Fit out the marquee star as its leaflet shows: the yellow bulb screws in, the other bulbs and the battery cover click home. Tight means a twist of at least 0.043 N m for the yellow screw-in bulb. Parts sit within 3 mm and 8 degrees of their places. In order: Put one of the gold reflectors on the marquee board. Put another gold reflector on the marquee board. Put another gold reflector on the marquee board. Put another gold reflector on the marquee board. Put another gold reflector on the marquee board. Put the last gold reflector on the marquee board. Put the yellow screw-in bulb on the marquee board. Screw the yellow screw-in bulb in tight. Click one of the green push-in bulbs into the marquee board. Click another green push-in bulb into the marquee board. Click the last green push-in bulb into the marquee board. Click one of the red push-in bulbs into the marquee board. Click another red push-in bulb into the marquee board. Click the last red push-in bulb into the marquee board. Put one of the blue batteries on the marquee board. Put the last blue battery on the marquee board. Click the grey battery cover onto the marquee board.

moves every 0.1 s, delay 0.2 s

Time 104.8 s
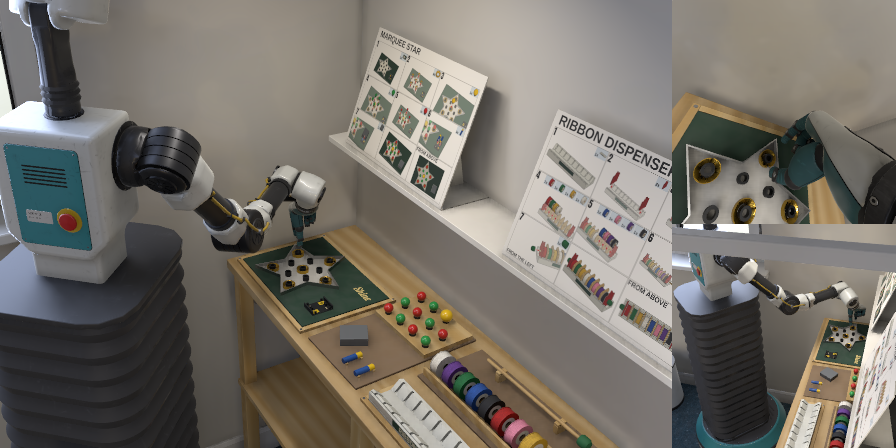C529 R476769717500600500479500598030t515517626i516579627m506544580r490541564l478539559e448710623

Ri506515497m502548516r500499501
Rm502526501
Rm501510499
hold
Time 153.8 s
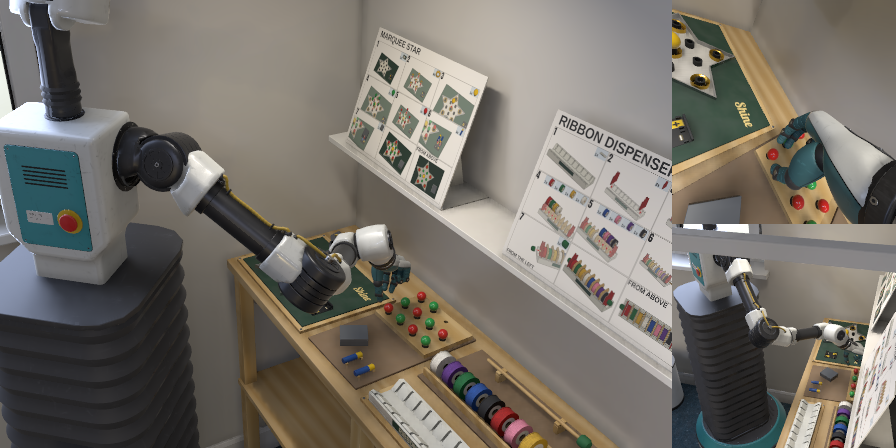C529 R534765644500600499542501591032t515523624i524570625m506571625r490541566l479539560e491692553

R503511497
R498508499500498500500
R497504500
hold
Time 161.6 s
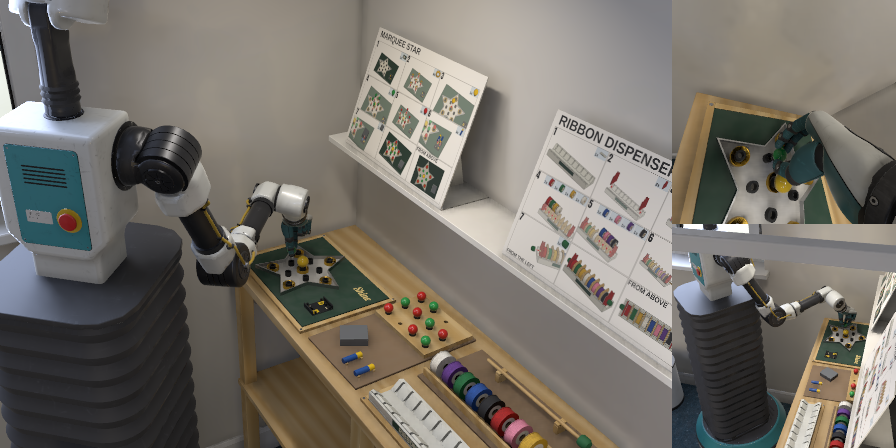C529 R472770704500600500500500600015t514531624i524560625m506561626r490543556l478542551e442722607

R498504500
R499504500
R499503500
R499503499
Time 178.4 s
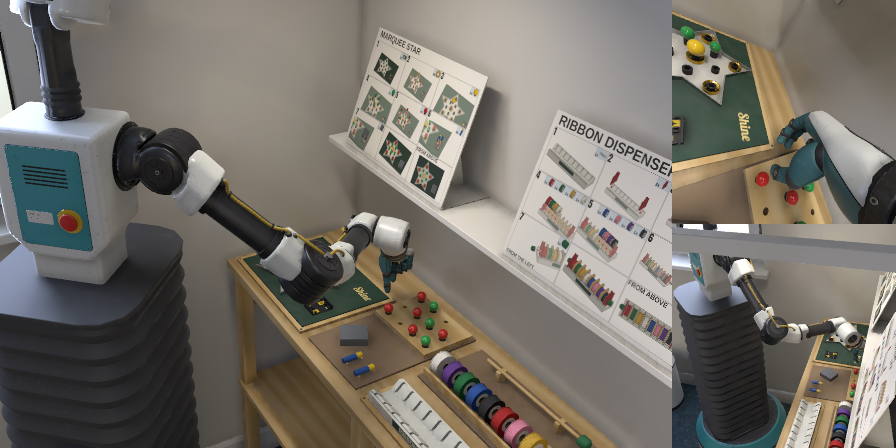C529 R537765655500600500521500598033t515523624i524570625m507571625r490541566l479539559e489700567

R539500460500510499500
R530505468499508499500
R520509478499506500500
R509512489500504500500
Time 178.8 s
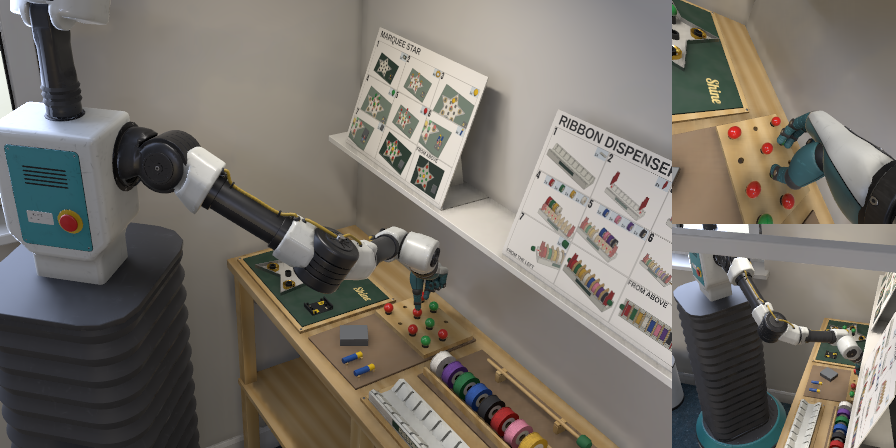C529 R554765638500600501535499594033t515523624i524570625m507571625r490541566l479539559e496688559

R501511497500503500500
R498507500
R498502501
hold
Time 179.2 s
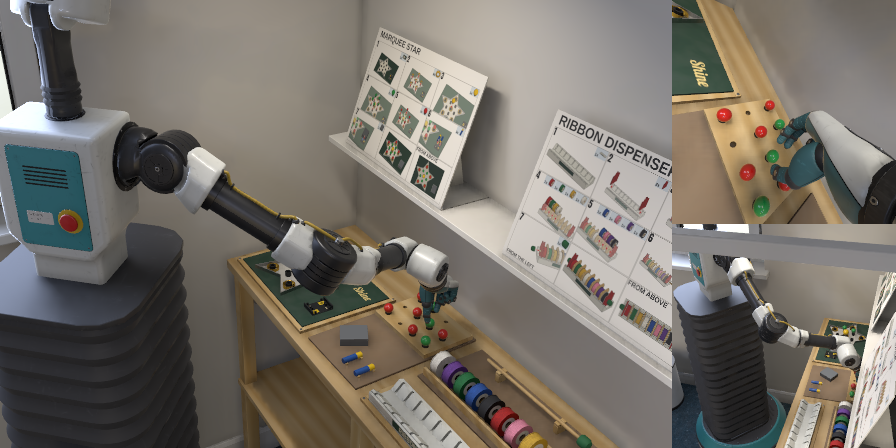C529 R558770634500600501540499591033t515523624i524570625m507571625r490541566l479539559e495689560

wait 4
R498498501
hold
hold
hold
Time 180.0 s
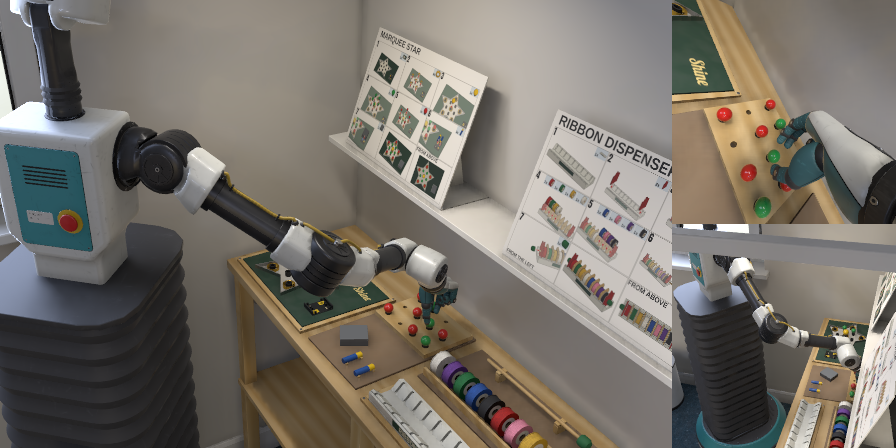C529 R558771634500600500541500591033t515523624i524570625m507571625r490541566l479539559e494691561

R499501500
R499504500
R498507501
R498508501
R498507500
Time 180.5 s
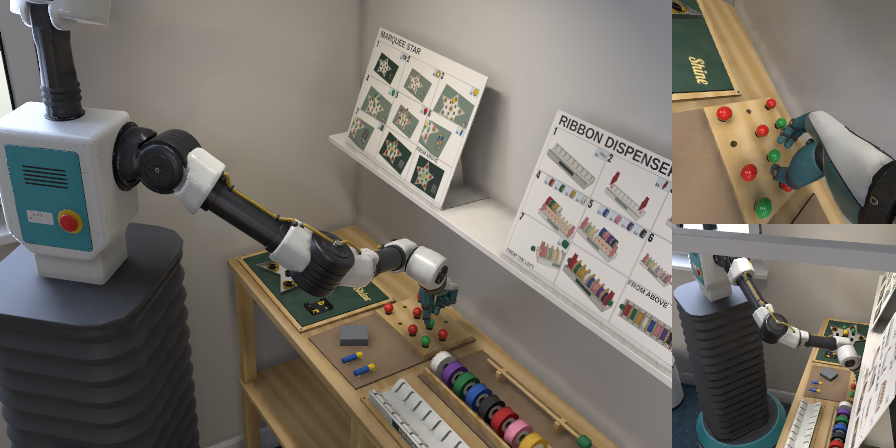C529 R558772634500600500541500591033t515523624i524570625m507571625r490541566l479539559e494692562

R498505500499500499500
hold
hold
R499498500
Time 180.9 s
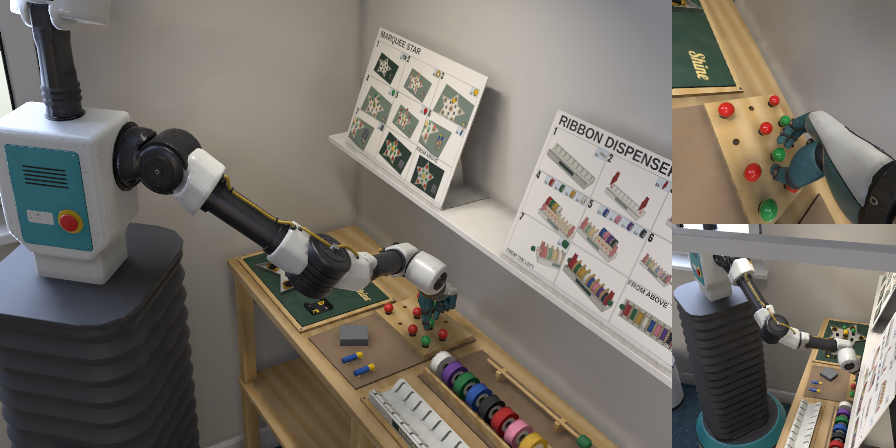C529 R558776634500600500541500591033t515523624i524570625m507571625r490541566l479539559e492695565

Rt500506500i500495500m500494500
Rt500512500i500489500m500487500
Rt500512500i500489500m500487500
Rt501503499i500499500m499498499
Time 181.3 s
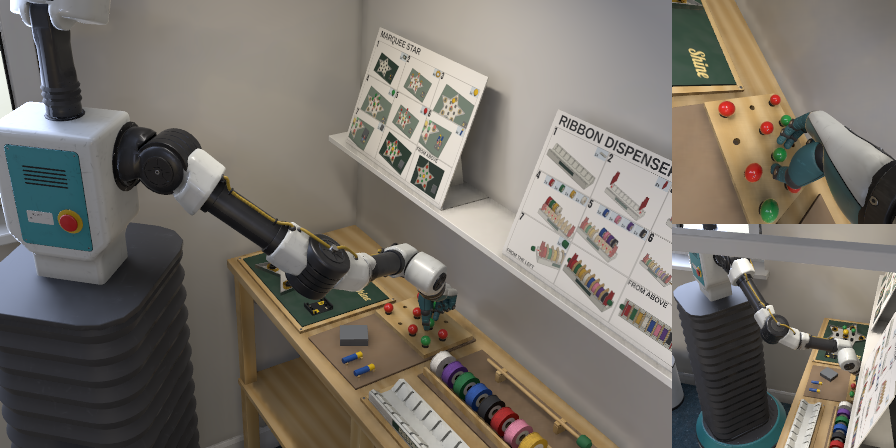C529 R558776634500600500540500591027t515526624i524567625m507568626r490541566l479539559e492695565

Rt501506498i499500499m499499498r500500498l500500499
Rt501510496i499499498m499497497r500500497l501500497
Ri499497499
Rt500508498i500495499m500495498r500500497l501501497
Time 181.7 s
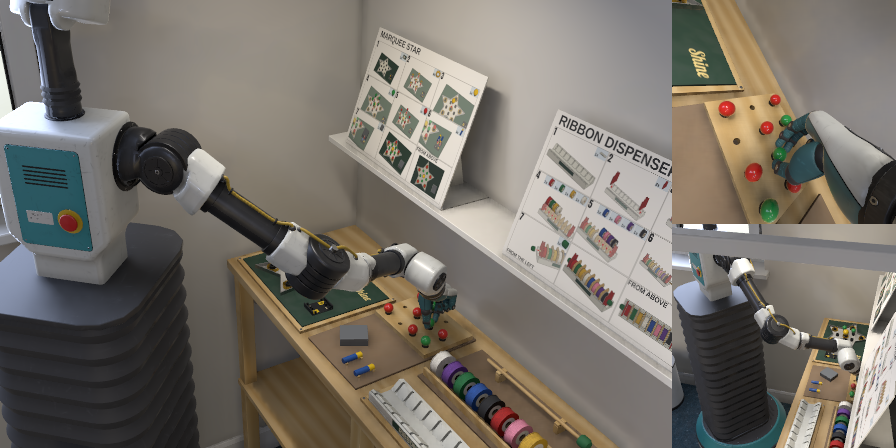C529 R558776634500600500540500591017t515531624i523563625m506563625r490541565l478539559e492695565

Rr500500497l501500498
Rl500500498
Rt500506498i499497499r500500497l500500498
Rt500505499i499498500m500497499l500500498
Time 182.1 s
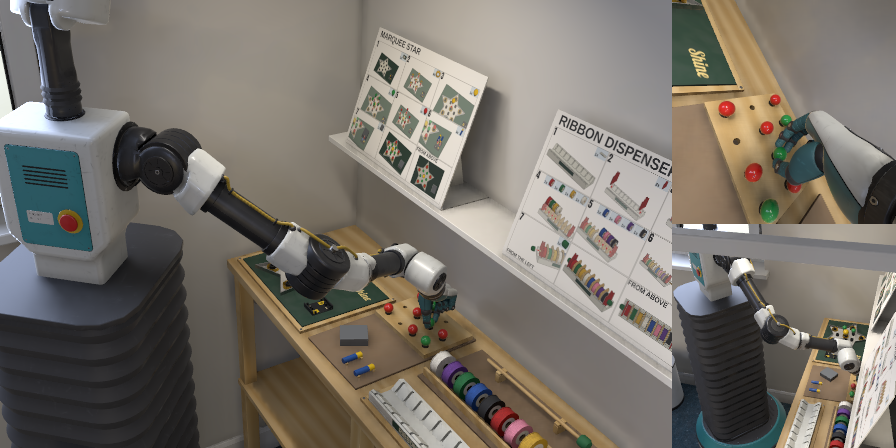C529 R558776634500600500541500591016t515532624i524562625m506563625r490540561l479540555e492695565

R498496500r500501497l500501498
R498494500t499505499
R499491500i500498499l500501499
R499488500
R498486500
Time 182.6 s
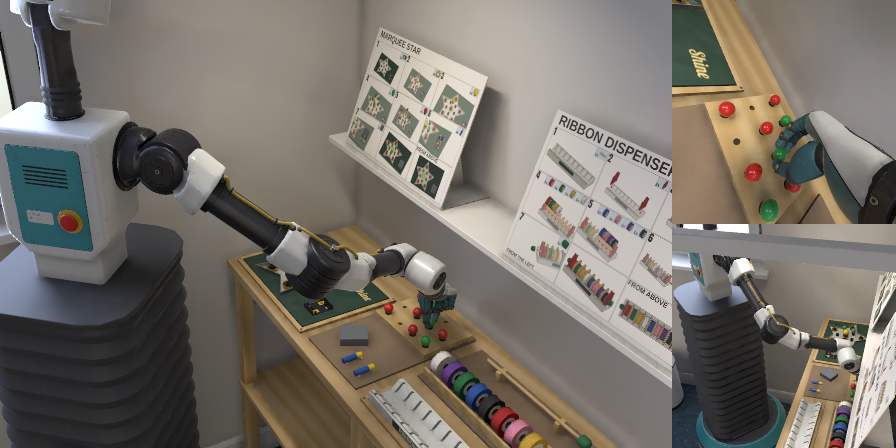C529 R558775634500600500540500591016t515531624i523562625m506563625r490541558l479540553e492695564

R497483500
R495480502500499500500
R489478506t500506499i499497500m500496499r499501500
R476481515500495500500
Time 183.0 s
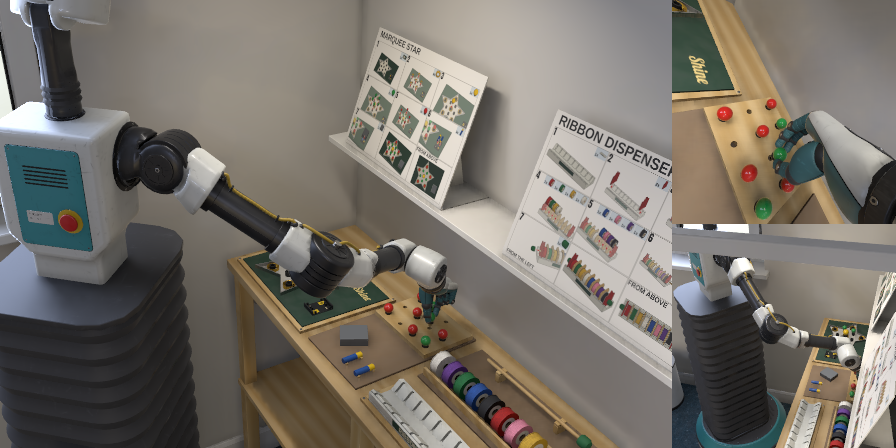C529 R558771634501600500541500591016t514531624i524562625m506563625r490541558l478541552e494691561

R460488525500490500500
R448495533500485500500
R443498536500483501500
R442499538500482501500
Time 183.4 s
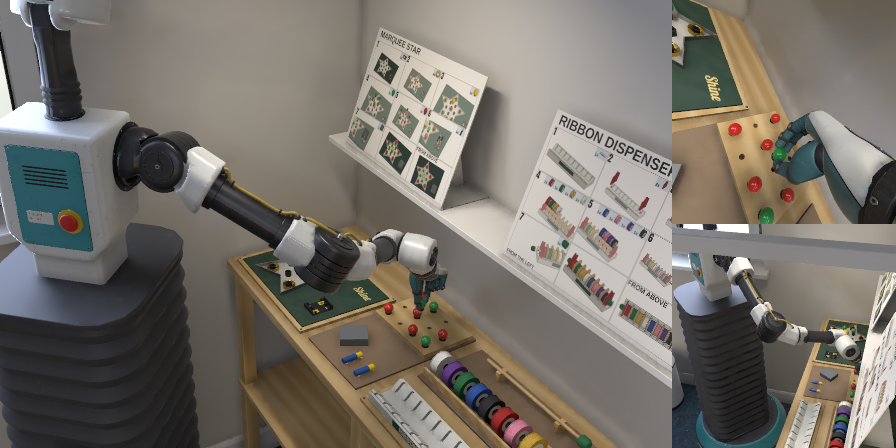C529 R550764639501600500534500594016t514531624i523562626m506562625r490542558l478541552e496686557

R442499538500482500500
R442499538500483500500
R442498538500483500500
R442498538500482500500
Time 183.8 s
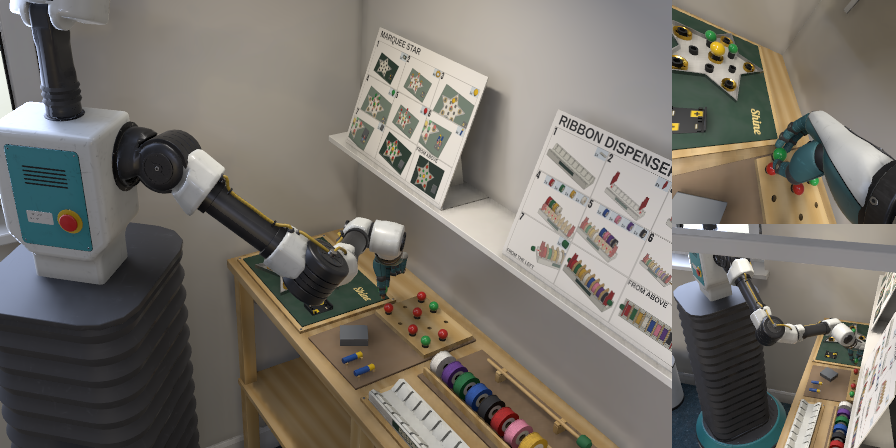C529 R528765654501600500511500599016t514531624i523561626m506562625r490542558l478541552e490697560

R442499537500482500500
R442499538500482501500
R442499538500483501500
R444498536500483500500
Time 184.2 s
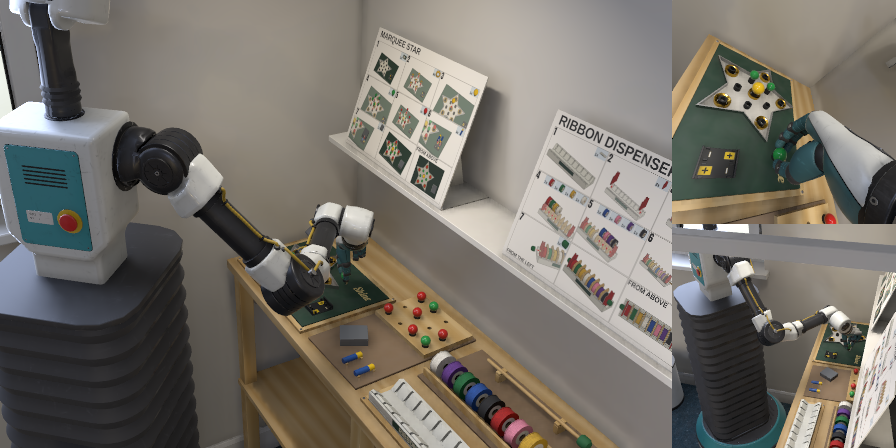C529 R505765668501600500487500599016t514531624i523561626m506562625r490542558l478541552e478711572

R446499534500484500500
R452499531500485500500
R460501526500488500500
R472504518500491500500
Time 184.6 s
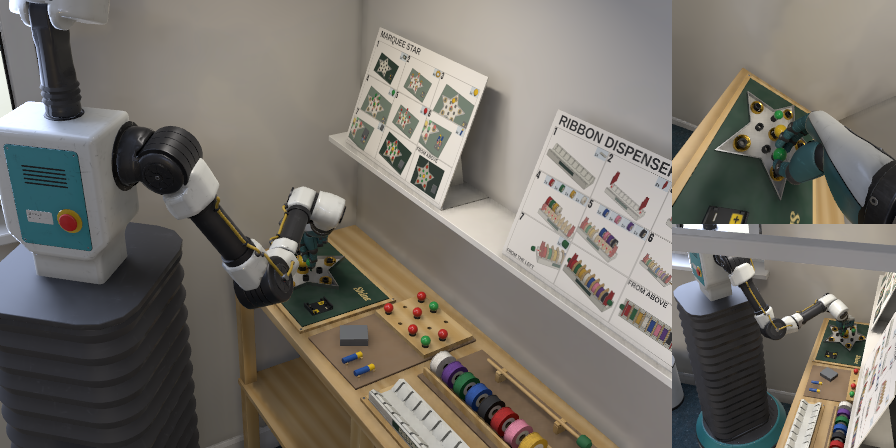C529 R483765683500600500464500593016t514531624i523561626m506562625r490542558l478541552e462720588

R484509509500493500500
R493510503
R498507500
R499503499
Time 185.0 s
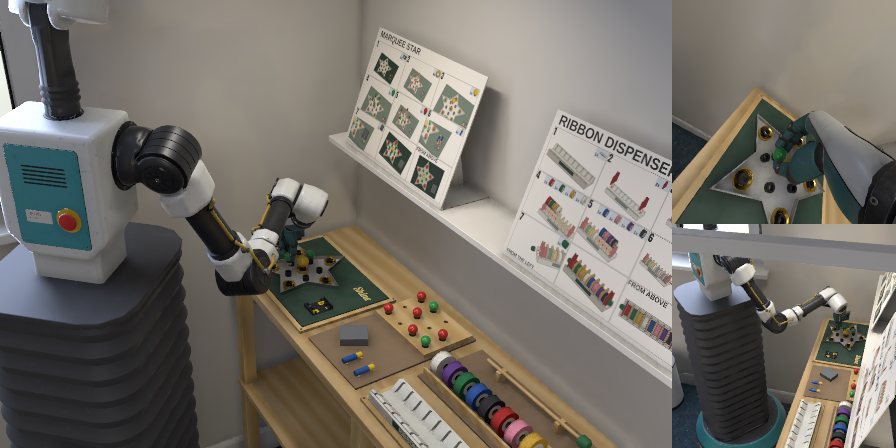C529 R471767691501600500451501587016t514531624i523561626m506562625r490542558l478541552e453721599

R499501499
hold
hold
hold
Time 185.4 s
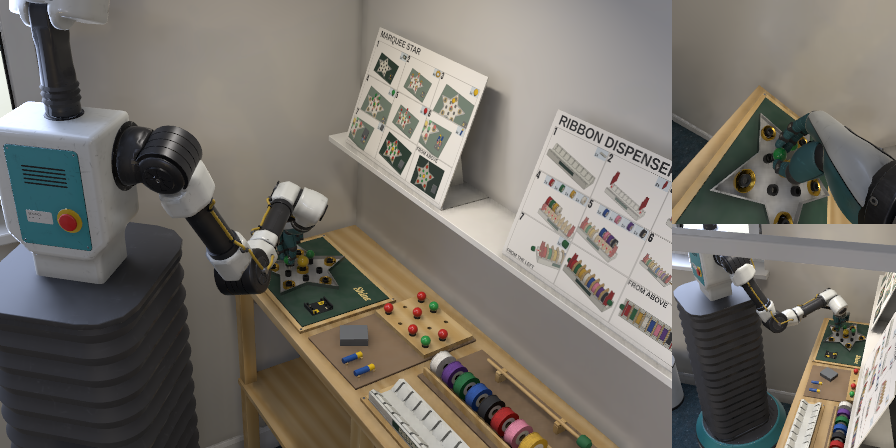C529 R470769691500600500450500587016t514531624i523561626m506562625r490542558l478541552e452721599

hold
hold
R500499499
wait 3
R499500499500499500500
R498503499
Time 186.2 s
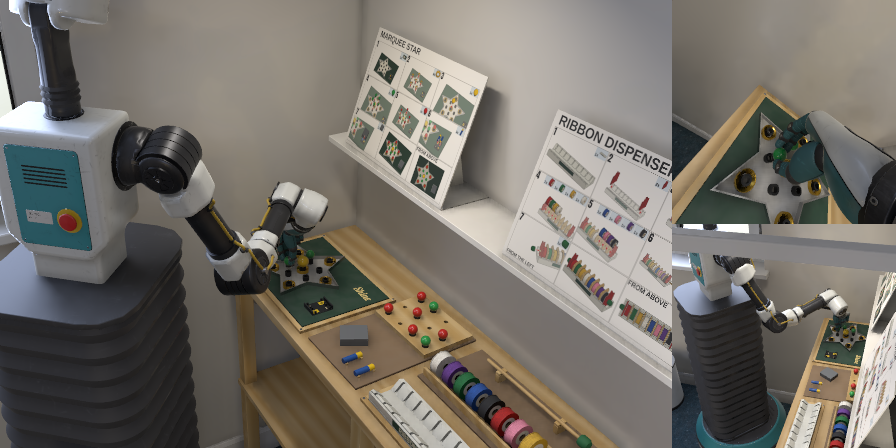C529 R470770691500600500450500587016t514531624i523561626m506562625r490542558l478541552e452721599

R498504499
R498504500
R499504500
R499503500
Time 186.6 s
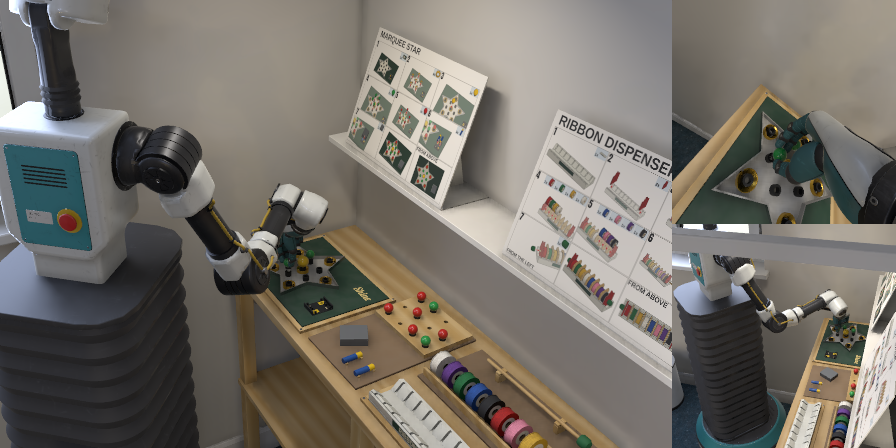C529 R470771691500600500449500586016t514531624i523561626m506562625r490542558l478541552e452721599

hold
hold
hold
R499501499t501512497i499495498m500495499
R499503499t502518494i499492497m500492497
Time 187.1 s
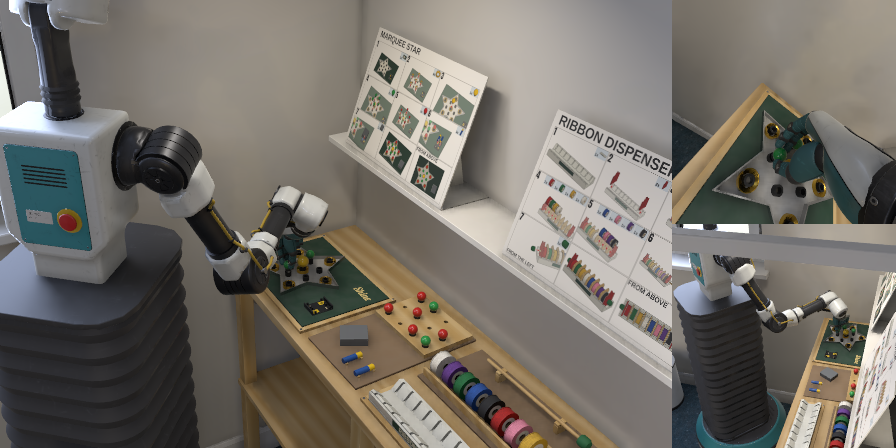C529 R470773691500600500449500586016t514531624i523561626m506562625r490542558l478541552e452721599

R499506499t502518494i499491497r500501499l500501499
R499506500t502519494i499490497m499490496
R499508499t502520493m499489496
R499510499t502523492i498489496m499488496r500501499
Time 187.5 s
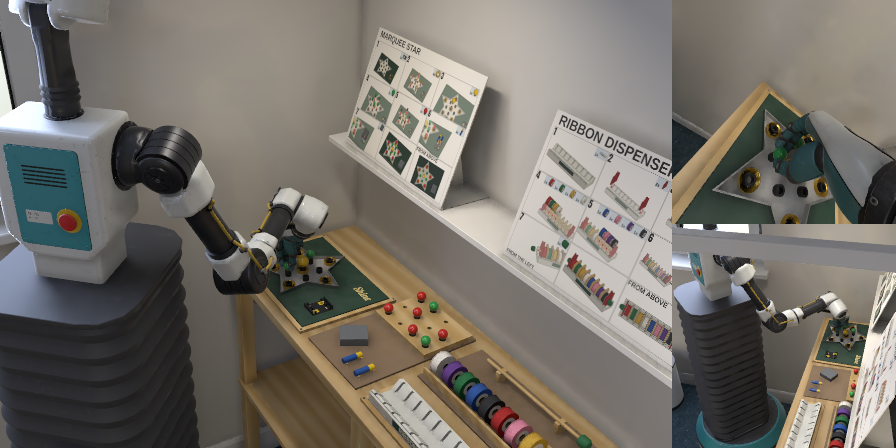C529 R470774691500600500449500586014t514532624i524561625m507562625r490542557l478541552e452721600

R499511499t503526490i498488496m500487495
R499509499t504527489m500486494
R499506499
R499502499
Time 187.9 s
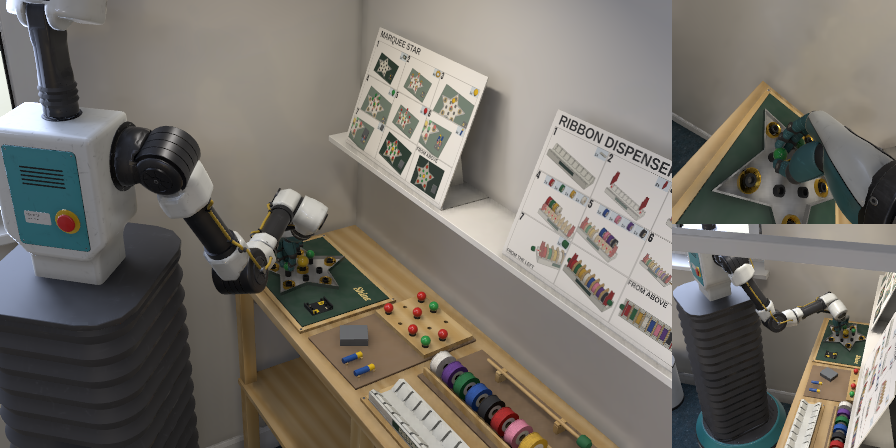C529 R470775691501600501449499586013t514532624i524560625m506561625r490543556l478542551e452721600

R499498499
R499496499
R499495499
Rt502519493i498492497m499489495r500500499l500500499
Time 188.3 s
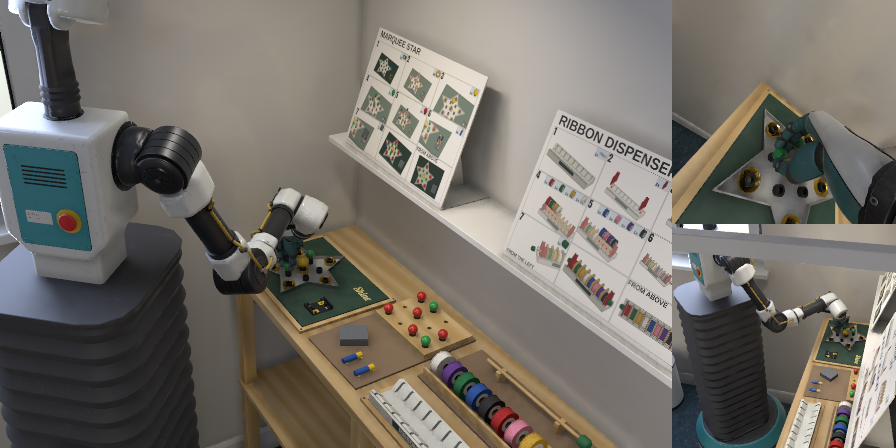C529 R470774691500600500449500586013t515533624i524560625m507561626r490543556l478542551e452721600

Rt502520493i498491497
Rt502522492i497490496m499488494
Rt503525490i497489495m499486493
Rt501513496i499494498m499493497
Rt500499500i501500500m500500501
Rt500497500i501502500m500502500
Rt500496500i500504500m500504500
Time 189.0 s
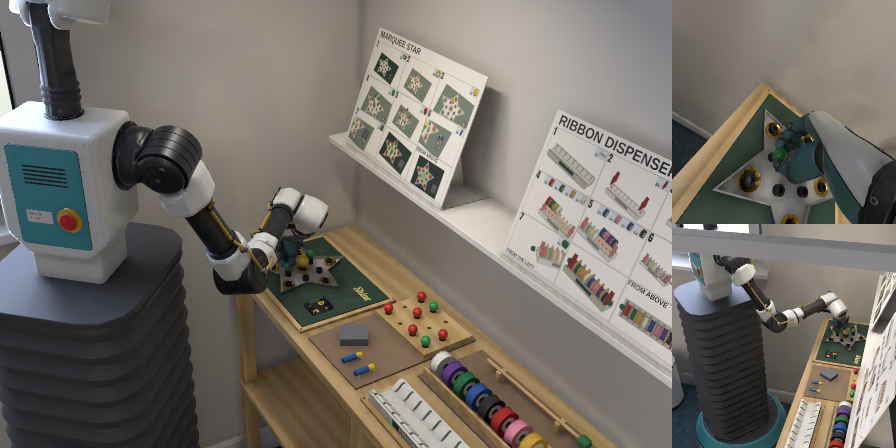C529 R470774691500600500449500586013t515533624i524560625m507562626r490543555l478542550e452721599

R499498499t500491500i500510500m500509499r500499502l500499501
Rr500499504l500499503
Rt500495500i499506500m500504499r500497505l501498506
Rr500498506l501499504
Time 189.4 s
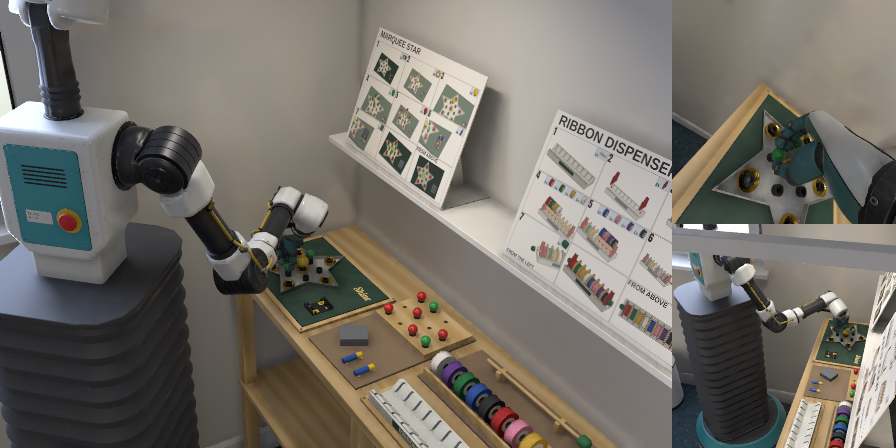C529 R470773691500600500449500586023t515528624i524565625m507566626r490543556l478542550e452721599

R499497499r500500504
R499495499r500500504l500500502
R499491500r500500502
R499486500r500500502
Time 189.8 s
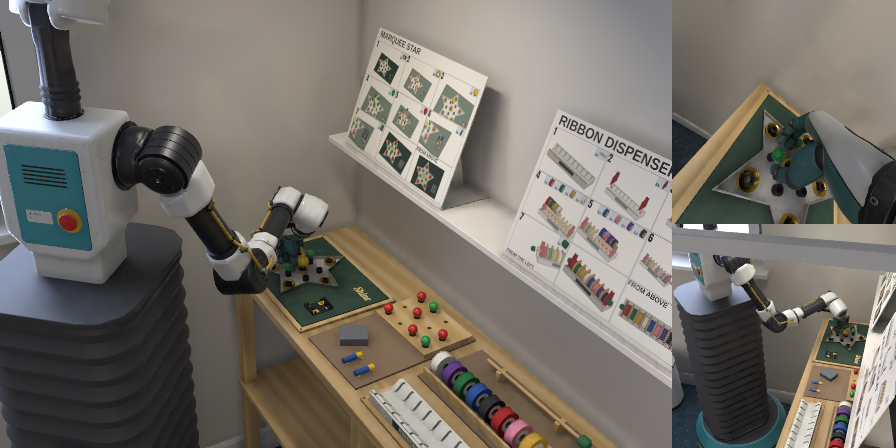C529 R470773691500600500449500586033t515523624i524571625m507570625r490540562l478540556e452721599

R502481496r500500502l501500502
R509478490500501500500
R522482479500504500500
R537489467500507500500l500499501
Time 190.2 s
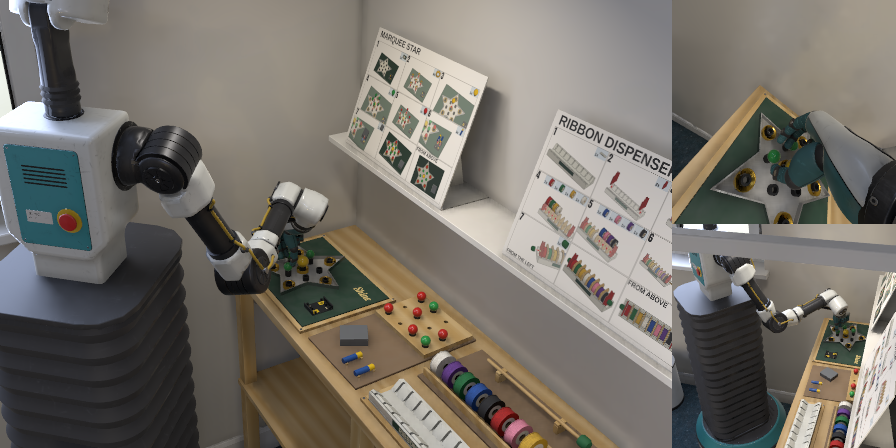C529 R471769691500600500449500586033t515523624i523571625m507570625r490541565l478540558e453721599

R547496456500510500500
R552498452500511501500
R552498451501511501500
R553498452501511500500
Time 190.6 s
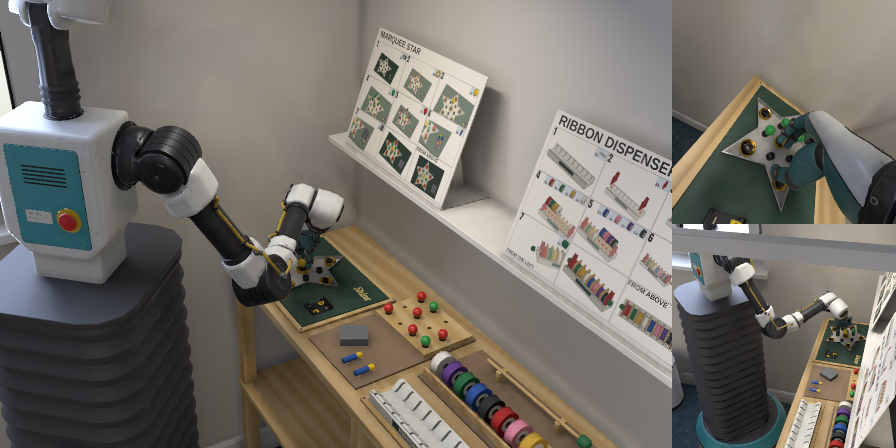C529 R484764679501600500457500590033t515523624i523571625m507570625r490540566l478539559e466718585

R553499452500511500500
R552498453500511500500
R552499452500512500500
R553499452500512500500
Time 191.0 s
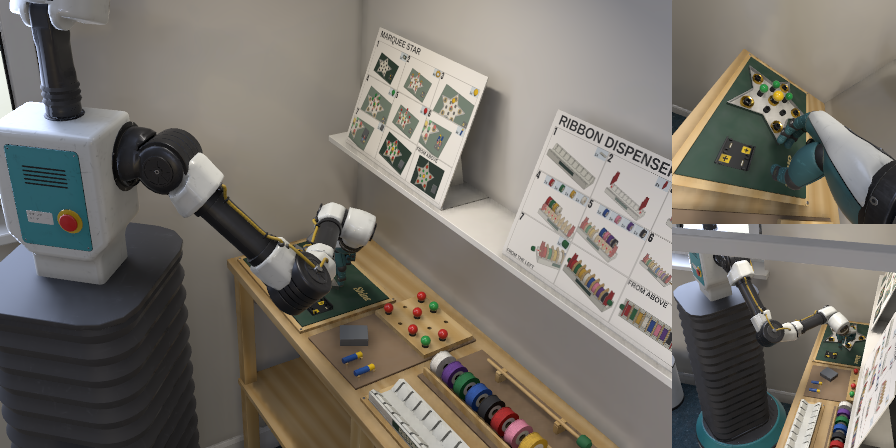C529 R505764660500600501471499596033t515523624i523571625m507570625r490540566l478539559e485703564

R554499452499512500500
R553498452499511499500
R552498453499511499500
R551498454500511500500
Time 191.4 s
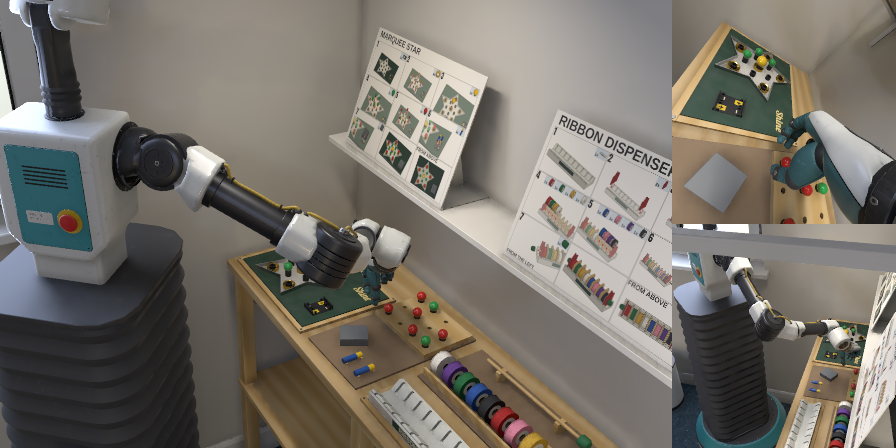C529 R527765641500600500487500599033t515523624i523571625m507570625r490540566l478539559e499679554

R545500460500510500500
R536504466500509500500
R523509476500507501500
R510512488500505501500
